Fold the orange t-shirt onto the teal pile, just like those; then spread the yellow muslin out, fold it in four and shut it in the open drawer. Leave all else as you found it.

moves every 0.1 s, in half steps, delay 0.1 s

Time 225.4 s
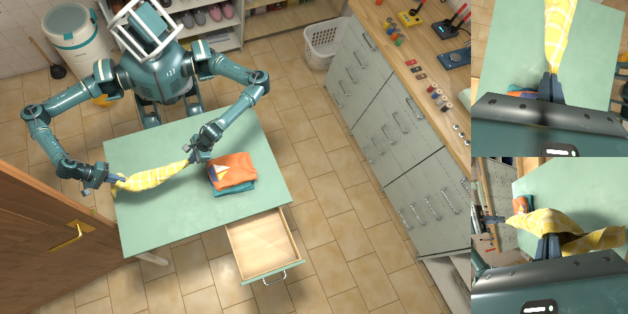C566 R383803354571570503441563449003e295769409 L449803375453587485469500595003e522757444

R491554527478482516500 L490556529500502500500
R490554529480482517500e489500512 L491554531500502500500
R489552530480482517500 L488552532500502500500
R489548530480482517500 L486550531500504500500
R489546530481482515500 L488548532
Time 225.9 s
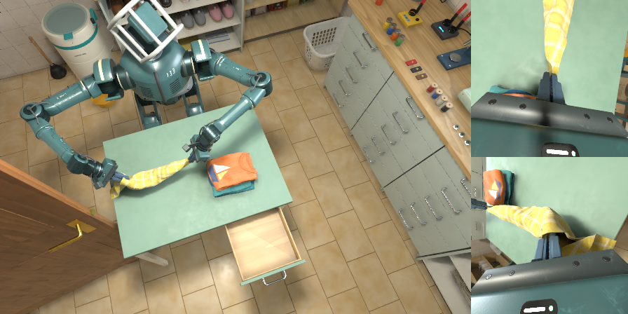C566 R381818361560580500444542429003e292770413 L446818384452587485471500596003e525762446

R489546530481484515500 L488544532500502500500
R489544530483486512500 L488542532500504500500
R489540530486488511500 L488540532
R489538530488490510500 L488538532500504500500
R488536532491490509500 L488534532500504500500
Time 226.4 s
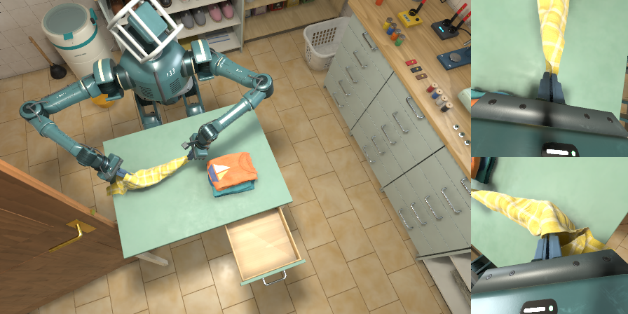C566 R378829370551586494450523416003e289773417 L443829392452587487474500596003e526766447

R487534534491490509500 L488532532500504500500e500504500
R486532533489490508500 L489530535500504500500
R488530532489490508500 L488528532500504500500
R488528532489492508500 L488528532
R488526532492492507500 L488526532501504498500
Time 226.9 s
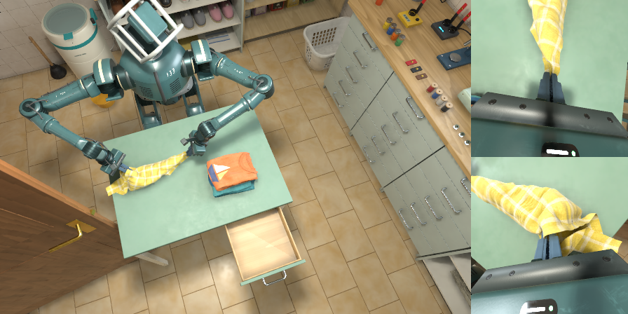C566 R374838379545589490457512410003e285775422 L439838401451586488477500597003e527768447

R486524531492492507500 L488522532
R490520529492492507500 L490520529500502500500
R490518529493494505500 L491520527502502501500
R489518526495494506500 L492516525500504500500
R491516522496496504500 L491512522
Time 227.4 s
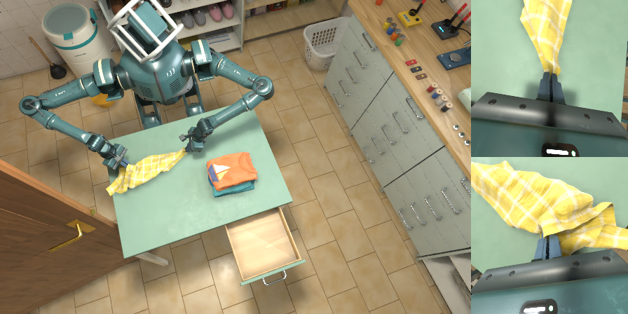C566 R371844387541590486463502407003e283777427 L437844409451587490480500598003e527770447

R495510513496496503500 L495508513
hold
hold
hold
hold
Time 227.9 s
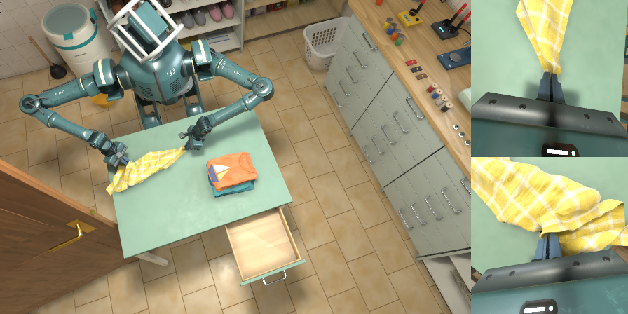C566 R370845389540591485465500406003e282777428 L436845412451587490481500598003e527771447

hold
R498500495500500500515 L500500500
R496500491500500500532
R496500487
R494496486500500500520
R490484493
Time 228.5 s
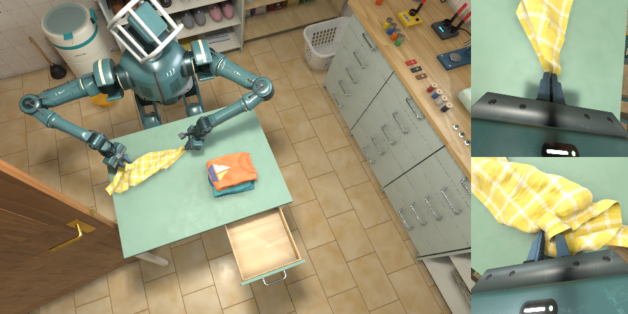C566 R370846387540591485465500406030e282777427 L436845412451587490481500598003e527771447

R487470503500500500504
R489464508
R489464508500496500500
R494470508501488498500
R496474507499482497500
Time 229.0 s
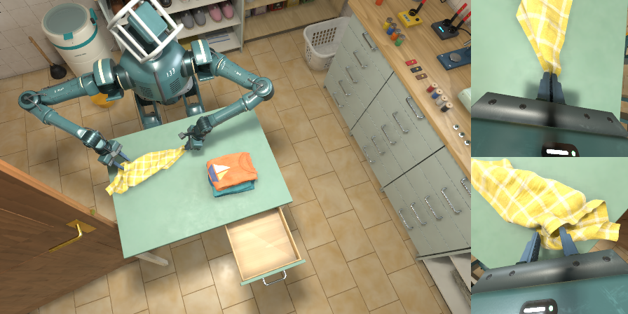C566 R367837388540590486467500406038e280777433 L436845412451587490481500598003e527771447

R498478508499478497500
R498480508499478497500
R499482506501478498500
R500486504499478497500
R500490504499480497500
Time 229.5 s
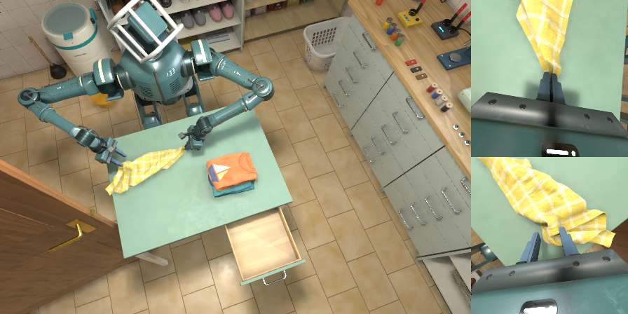C566 R366832389545589494487500401038e279776435 L436845412451587490481500598003e527771447

R500492504501482498500
R501496503501484498500
R502498501499486497500
hold
R500500500500498500500
